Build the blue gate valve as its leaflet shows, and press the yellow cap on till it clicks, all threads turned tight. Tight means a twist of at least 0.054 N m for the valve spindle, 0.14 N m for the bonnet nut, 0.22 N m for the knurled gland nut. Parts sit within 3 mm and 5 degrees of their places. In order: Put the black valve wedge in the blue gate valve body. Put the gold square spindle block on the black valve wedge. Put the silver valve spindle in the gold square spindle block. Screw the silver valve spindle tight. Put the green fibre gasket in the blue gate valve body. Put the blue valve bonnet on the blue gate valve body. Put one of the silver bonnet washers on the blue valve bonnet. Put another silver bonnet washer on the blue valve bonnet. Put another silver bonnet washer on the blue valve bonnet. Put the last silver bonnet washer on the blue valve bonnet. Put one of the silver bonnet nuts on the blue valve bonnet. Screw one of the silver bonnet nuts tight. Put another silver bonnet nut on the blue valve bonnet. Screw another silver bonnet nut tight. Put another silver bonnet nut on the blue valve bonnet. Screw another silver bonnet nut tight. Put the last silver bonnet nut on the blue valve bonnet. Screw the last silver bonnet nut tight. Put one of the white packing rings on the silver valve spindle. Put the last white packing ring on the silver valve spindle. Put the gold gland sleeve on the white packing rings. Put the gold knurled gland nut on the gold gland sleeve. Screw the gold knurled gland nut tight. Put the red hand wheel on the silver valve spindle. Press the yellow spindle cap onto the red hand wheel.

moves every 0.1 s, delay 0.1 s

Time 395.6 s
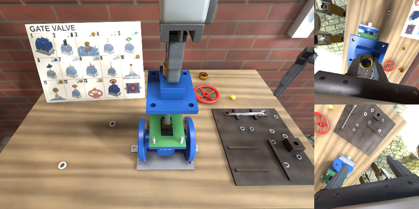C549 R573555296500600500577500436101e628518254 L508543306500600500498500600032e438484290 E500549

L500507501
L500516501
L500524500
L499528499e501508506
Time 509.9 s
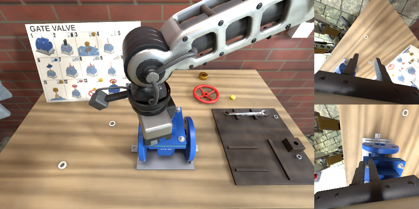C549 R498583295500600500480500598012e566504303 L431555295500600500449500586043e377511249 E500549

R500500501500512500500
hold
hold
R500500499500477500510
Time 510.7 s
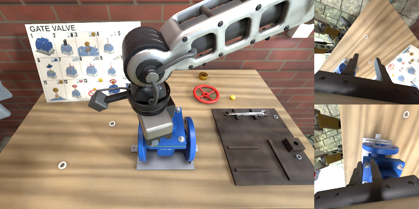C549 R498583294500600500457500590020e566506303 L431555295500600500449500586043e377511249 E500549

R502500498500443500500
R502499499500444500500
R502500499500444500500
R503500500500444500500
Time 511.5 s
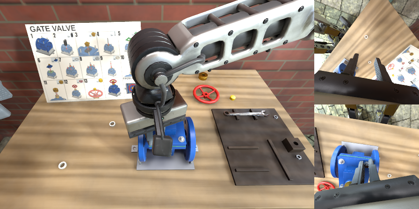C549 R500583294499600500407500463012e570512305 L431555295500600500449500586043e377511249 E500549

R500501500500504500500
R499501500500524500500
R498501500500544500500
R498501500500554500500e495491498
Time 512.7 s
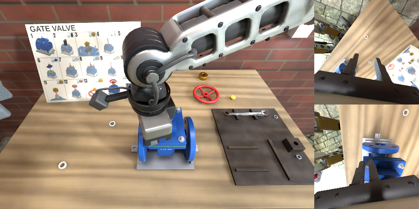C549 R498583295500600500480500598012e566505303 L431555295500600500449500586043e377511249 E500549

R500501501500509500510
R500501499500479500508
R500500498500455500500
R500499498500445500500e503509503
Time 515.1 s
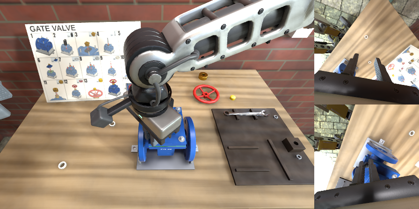C549 R499583294500600500442500582012e567507304 L431555295500600500449500586043e377511249 E500549

R499500503500553500500e495490497
R500500502500533500500
R500500501500508500510
R500500499500479500508
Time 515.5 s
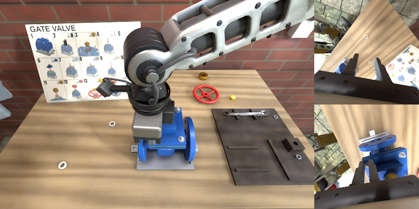C549 R498584295500600500508500600012e565503303 L431555295500600500449500586043e377511249 E500549

R500500498500456500500
R501500497500445500500
R501501498500443500500e502508502
R501500498500444500500
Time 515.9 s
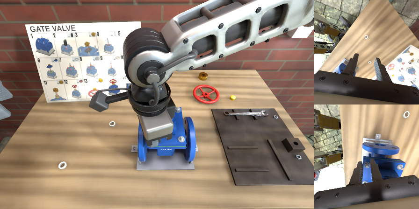C549 R498584294500600500457500590020e567507304 L431555295500600500449500586043e377511249 E500549

R502500498500444500500
R503500499500444500500
R503500500500443500500
R502500500500443500500e503505501
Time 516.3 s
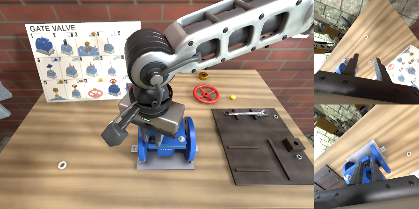C549 R499584294500600500408500538020e568510305 L431555295500600500449500586043e377511249 E500549

R502500500500447500487
R502500500500467500500
R501501500500488500500
hold
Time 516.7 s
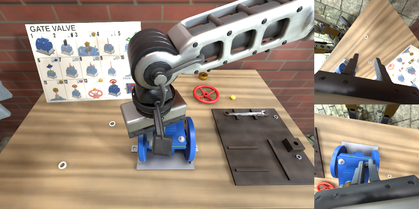C549 R500584294500600500408500460012e570513305 L431555295500600500449500586043e377511249 E500549

hold
hold
R499501500500524500500
R498500500500547499500
R498500500500556499500e493490498
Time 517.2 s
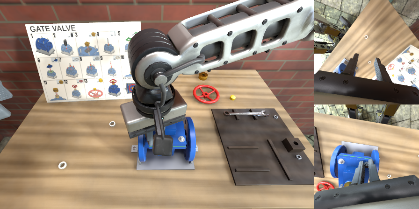C549 R500584294500600500404500470012e570513305 L431555295500600500449500586043e377511249 E500549

R498500500500556500500
R498500501500556500500
R498500501500557500500
R498500502500557500500e495489497
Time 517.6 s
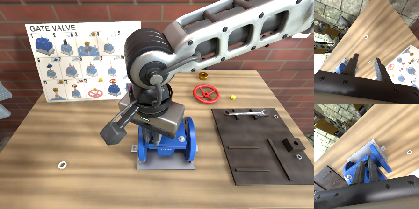C549 R499583294500600500414500551012e568509304 L431555295500600500449500586043e377511249 E500549

R498500502500556500500
R499500503500556500500
R499500503500553500500
R500500502500533500500
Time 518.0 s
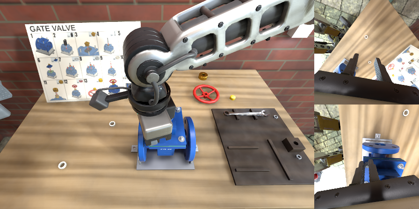C549 R498584295500600500480500598012e566505303 L431555295500600500449500586043e377511249 E500549

R500500501500508500510
R500500499500479500508
R500500498500456500500
R501500497500445500500e503509503
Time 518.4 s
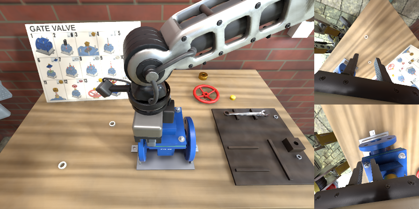C549 R498584295500600500496500600020e566504303 L431555295500600500449500586043e377511249 E500549

R501501498500444500500
R501501498500444500500
R502500498500443500500e504505501
R503500499500443500500
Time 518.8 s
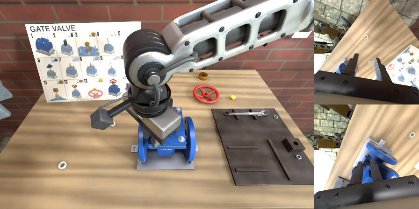C549 R499584294500600500424500565020e567509304 L431555295500600500449500586043e377511249 E500549

R503500499500444500500
R503500500500444500500
R502500500500447500487
R501500500500467500500
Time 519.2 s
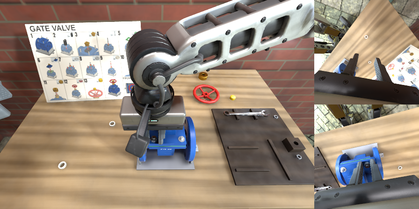C549 R500584294500600500400500498020e569512305 L431555295500600500449500586043e377511249 E500549

R501500500500488499500
hold
R500500500500504500500
R499500500500524500500e498494499
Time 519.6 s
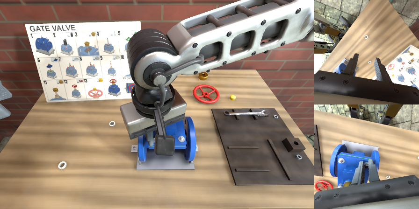C549 R500584294500600500409500458012e570513305 L431555295500600500449500586043e377511249 E500549

R498500500500544500500
R498500500500554500500
R498500501500556500500
R498500501500557500500e496491498
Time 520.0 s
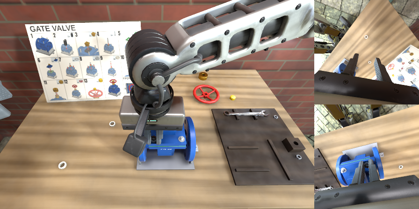C549 R500584294500600500400500501012e568511305 L431555295500600500449500586043e377511249 E500549

R498500502500557500500
R498500502500556500500
R499500503500556500500e496489497
R499500503500557500500
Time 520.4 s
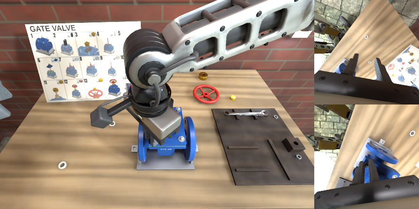C549 R498584294500600500442500581012e567508304 L431555295500600500449500586043e377511249 E500549

R500500503500553500500
R500500502500534500500
hold
hold
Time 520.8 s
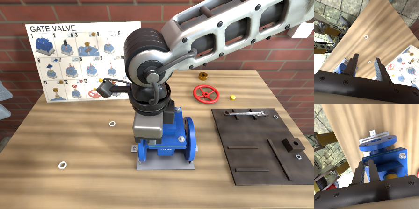C549 R498584295500600500507500600013e566504303 L431555295500600500449500586043e376511249 E500549

hold
R500500501500501500510
R500500501500501500507
hold
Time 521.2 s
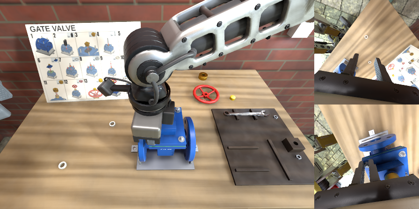C549 R498584295500600500509500600023e566504303 L431555295500600500449500586043e377511249 E500549

hold
hold
hold
R500487499
R502472499500498500500
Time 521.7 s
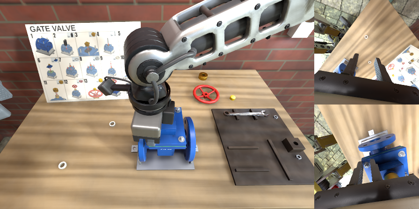C549 R498583295500600500510500600020e566504303 L431555295500600500449500586043e377511249 E500549

R509458500501494500500
R519451501500490500504
R536459501500487500500
R551475500500485499500e553497479
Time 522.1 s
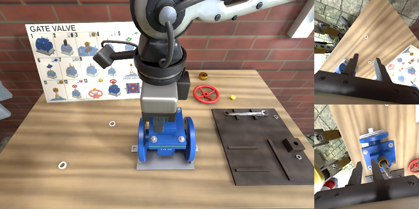C549 R504565295499600500499500600024e573498299 L431555295500600500449500586043e377511249 E500549

R559492501500484499500e558508476
R561506501499482499500e560519474
R561516501499481500500e558526470
R561520501500480500500
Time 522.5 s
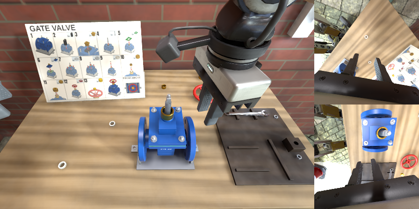C549 R526562296500600500478500597024e598500289 L431555295500600500449500586043e377511249 E500549

R560524500500480499500
R558527501500479499500
R557529501500479499500
R556530501500480499500
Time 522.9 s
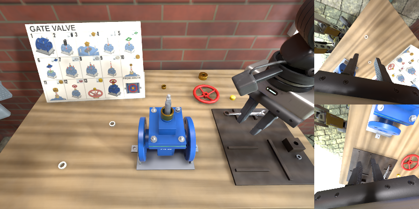C549 R551572297499600500450499586024e620515272 L431555295500600500449500586043e376511249 E500549

R556530501500480499500
R556530501500480499500
R556530501500481499500
R556530501500482499500
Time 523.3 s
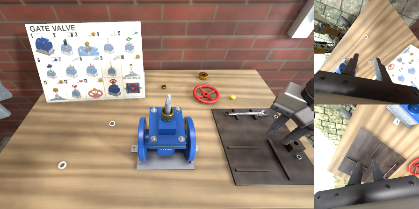C549 R575584297499600500427499568024e630527250 L431555295500600500449500586043e376511249 E500549

R555530501500484499500
R555531501500485499500
R552532501501487500500
R546533501501490500500
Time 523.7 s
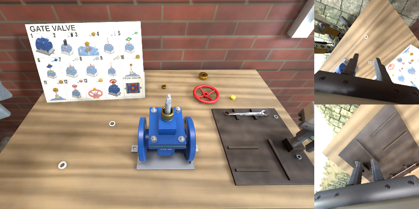C549 R602599298500600500411500546024e632532234 L431555295500600500449500586043e377511249 E500549

R531530501500494499500e499503497
R516524501e499502503
R506513501e499502502
hold
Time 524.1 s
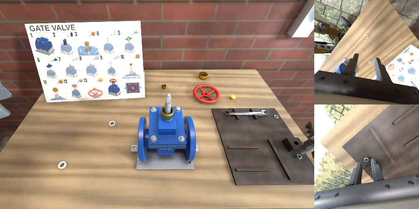C549 R614611298500600500408500539024e632533232 L431554295500600500449500586043e377511249 E500549

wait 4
R499500500
hold
hold
hold
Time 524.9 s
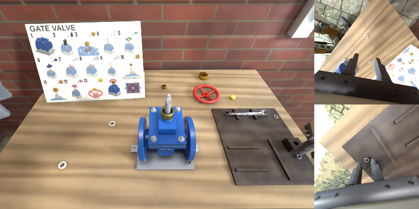C549 R614611298500600500408500540024e632534232 L431555295500600500449500586043e377511249 E500549

R500505500
R500510500
R500514500
R501514499
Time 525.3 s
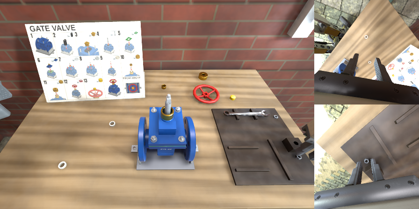C549 R614614298500600500408500539024e632533233 L431555295500600500449500586043e377511249 E500549

R501512499
R500510500
R500507500
R500504500
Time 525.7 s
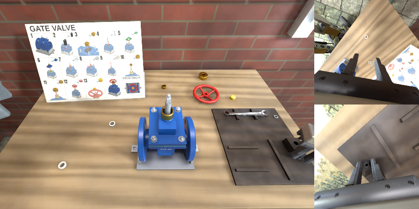C549 R614618298500600500408500539024e632533235 L431555295500600500449500586043e377511249 E500549

R500502500
hold
hold
R500500500500500500483
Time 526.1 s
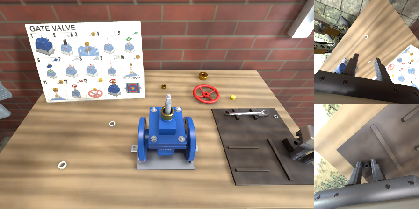C549 R614620298500600500408500539024e632533236 L431555295500600500449500586043e377511249 E500549

hold
hold
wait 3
R499487500
R498473501500501500500
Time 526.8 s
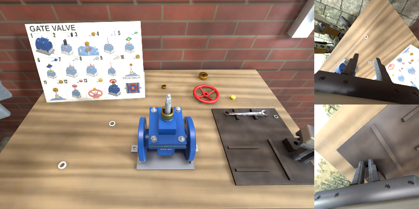C549 R614620298500600500408500539012e632533236 L431555295500600500449500586043e377511249 E500549

R492458503500505500500
R483450506500508500500
R471451511500510500500
R461457515499512500500
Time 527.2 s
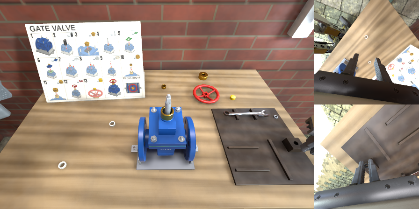C549 R611606299500600500410500544012e632533232 L431555295500600500449500586043e377511249 E500549

R452466518499513500500
R447474520500514500500
R445481520500516501500e490483549
R444484521500517501500e486480551
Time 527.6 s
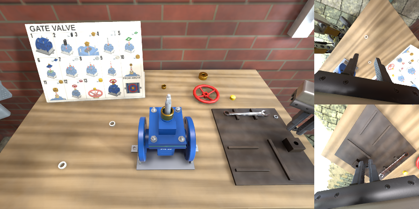C549 R594589305501600500419501559012e631529247 L431555295500600500449500586043e377511249 E500549

R444485521500517500500
R444485521500517500500
R444485521500517501500
R443485520501517501500
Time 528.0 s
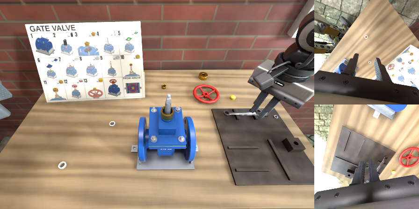C549 R566581315501600500439501579012e622521270 L431555295500600500449500586043e377511249 E500549

R442486517501517501500e460483543
R442487514500517500500e457484539
R441488510500516500500e455485534
R439490504500514501500e454488529
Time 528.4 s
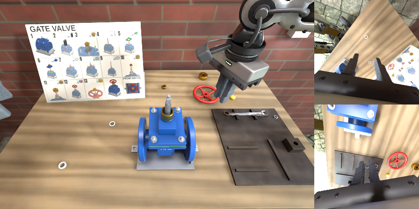C549 R541575322501600500461501592012e605514289 L431555295500600500449500586043e377511249 E500549

R439491498501513501500e451489525
R440494493501512500500e451491521
R442499490500510500500e451494517
R447505488500508501500
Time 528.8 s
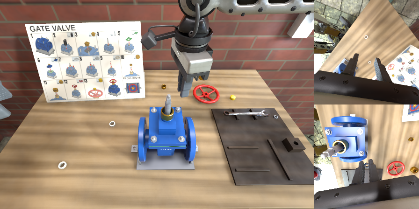C549 R518571322500600500477500597012e583509300 L431555295500600500449500586043e377511249 E500549

R462511491500505501500
R479515495
R492511498
R498504500
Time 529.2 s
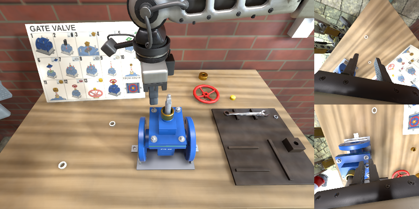C549 R499574318500600500487500599012e568510305 L431555295500600500449500586043e377511249 E500549

hold
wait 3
R501500500
hold
hold
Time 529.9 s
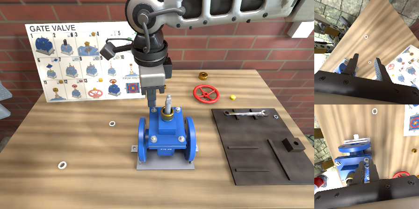C549 R498576318500600500487500599012e568511305 L431555295500600500449500586043e377511249 E500549

hold
R500504500
R500509499
R500512499
R500511500
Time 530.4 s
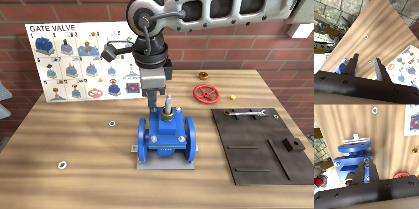C549 R498578318500600500487500599012e568512305 L431555295500600500449500586043e377511249 E500549

R500509500
R500507500
R500505500
R500503500
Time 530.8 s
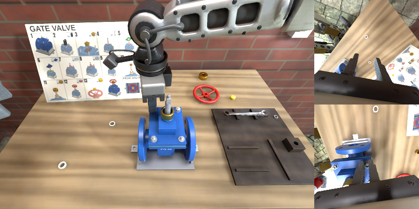C549 R498582318500600500487500599012e568514306 L431555295500600500449500586043e377511249 E500549

hold
hold
R501502501500523500500
R501502502500547500500
R501501503500556500500e498491498
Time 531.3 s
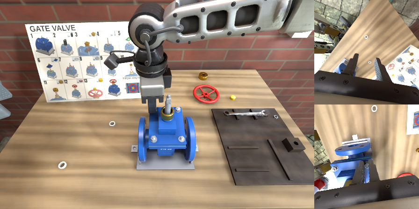C549 R498583318500600500499500600012e568514306 L431555295500600500449500586043e377511249 E500549

R502501502500557500500
R502501502500557500500
R502501502500556500500
R503501501500556500500
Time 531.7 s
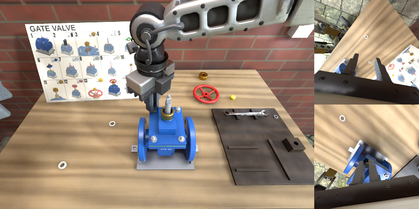C549 R498583319499600500574500567012e567510305 L431555295500600500449500586043e377511249 E500549

R503501501500557500500e498489497
R503501500500557500500
R503500500500553500500
R502500500500533500500
